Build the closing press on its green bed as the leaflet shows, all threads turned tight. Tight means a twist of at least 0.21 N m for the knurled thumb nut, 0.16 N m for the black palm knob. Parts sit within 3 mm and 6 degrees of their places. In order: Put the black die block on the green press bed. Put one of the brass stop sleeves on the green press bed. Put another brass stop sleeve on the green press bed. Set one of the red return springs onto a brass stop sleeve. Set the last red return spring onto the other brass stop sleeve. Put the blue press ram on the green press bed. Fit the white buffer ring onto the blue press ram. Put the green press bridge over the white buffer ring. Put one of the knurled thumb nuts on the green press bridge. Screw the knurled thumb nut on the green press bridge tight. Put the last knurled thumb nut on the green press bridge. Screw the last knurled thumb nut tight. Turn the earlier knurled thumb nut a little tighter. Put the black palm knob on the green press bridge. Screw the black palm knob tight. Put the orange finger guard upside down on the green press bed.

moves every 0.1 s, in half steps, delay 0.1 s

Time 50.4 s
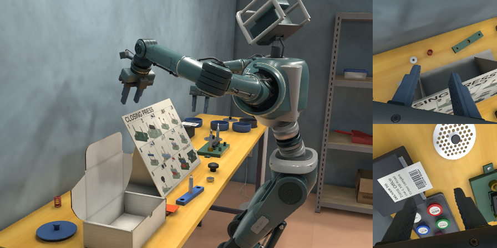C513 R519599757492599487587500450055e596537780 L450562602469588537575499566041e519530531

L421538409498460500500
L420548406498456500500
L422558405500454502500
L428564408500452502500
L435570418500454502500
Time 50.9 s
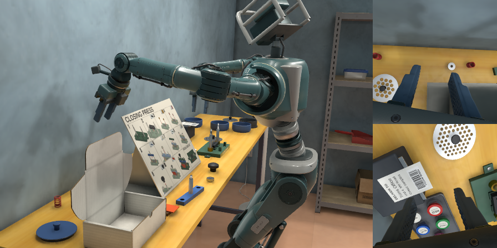C513 R519599757492599487587500450055e596537780 L428576575457588520541500591041e519534531

L443568431500456502500
L448574434500454502500
L448582434501450504500
L446592433501446504500
L448600434501440504500e457524535
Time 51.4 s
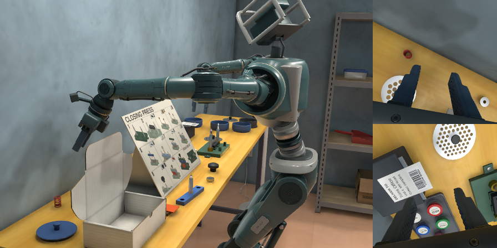C513 R519599757492599487587500450055e596537780 L416594558451587502504500600041e514536534

L451600439499440506500e446534544
L457596446499444506500
L466574461499456504500
L475552475500468502500
L486526490500484502500
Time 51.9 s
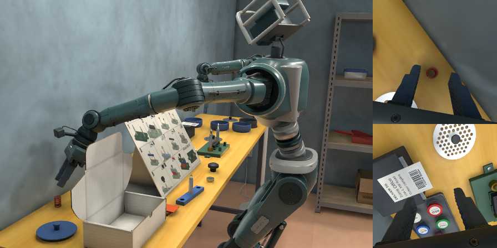C513 R519599757492599487587500450055e596538780 L405616544453586478458500591041e502543545

L496510499500494502500
L500500500
hold
hold
L500516502
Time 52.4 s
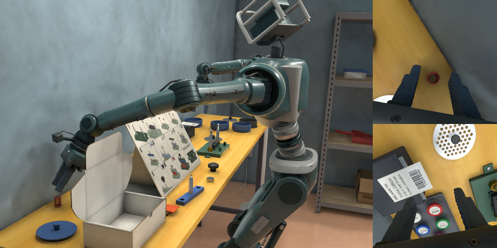C513 R519599757492599487587500450055e596538780 L404618543453585476454500589041e499545548

L500532502
L500542502
L497540503
L500536502
L500532500
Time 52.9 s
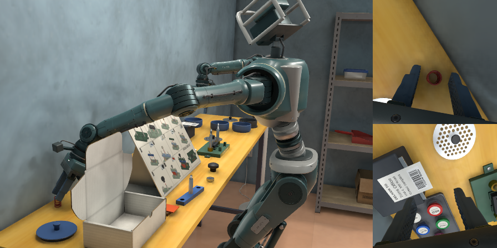C513 R519599757492599487587500450055e596538780 L404627543454585475454500589041e498548550

L500520500
hold
hold
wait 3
L500498498
hold
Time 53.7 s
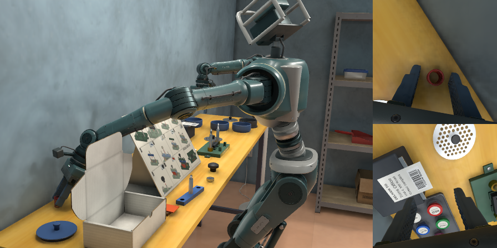C513 R519599757492599487587500450055e596538780 L404630543453585476454500589041e497551552

hold
hold
L500500500500500500460
hold
hold
hold
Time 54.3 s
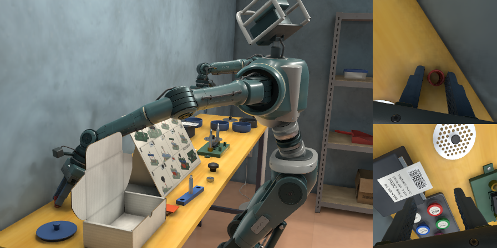C513 R519599757492599487587500450055e596538780 L404630543453585476454500589026e497551552

hold
hold
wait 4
L500490500
L501470502500502498500
L505448512500508498500
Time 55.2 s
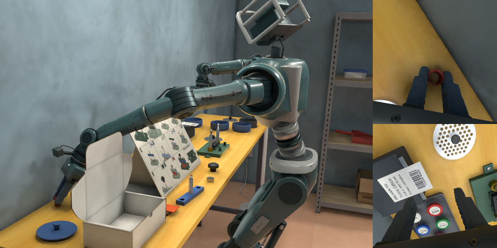C513 R519599757492599487587500450055e596538780 L404627543454585476454500589020e498549551

L514436528503514497500
L521430540504522493500
L527422550504526491500e526460469
L530416555502530490500
L533414559502530490500
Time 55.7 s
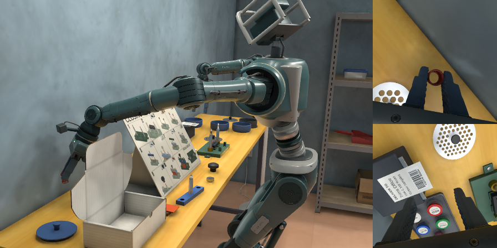C513 R519599757492599487587500450055e596537780 L409611552455588486470500595020e503542544

L535416560502530490500
L537418560502530490500
L539422561500530492500
L541424561499528494500
L545428562499528494500
